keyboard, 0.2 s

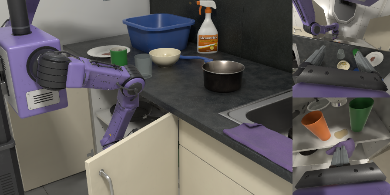R -39 891 1452, 66 60 46, 56 2 -83, 3. L -181 189 1456, 0 100 0, -53 0 85, 94. Camera 941, -2 39 92, 100 4 0

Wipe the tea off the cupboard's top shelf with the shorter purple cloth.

R> d1 s1 x3
